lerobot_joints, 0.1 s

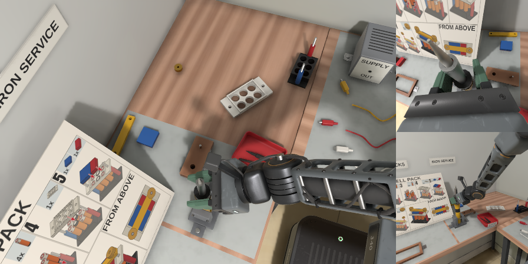R joints 7 16 122 -55 -29 -141, 586 6 176, 84 29 -47, 32 -95 0, 43. Torso joints 521. Camera 480 141 828, 21 -36 -91, -94 -34 -8
{"j1.pos": 7.5, "j2.pos": 15.8, "j3.pos": 122.3, "j4.pos": -55.0, "j5.pos": -28.8, "j6.pos": -141.5, "grip.pos": 46, "t1.pos": 520.8}

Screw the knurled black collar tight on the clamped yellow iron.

{"j1.pos": 12.6, "j2.pos": 19.7, "j3.pos": 116.5, "j4.pos": -80.7, "j5.pos": -41.4, "j6.pos": -129.2, "grip.pos": 46, "t1.pos": 520.9}
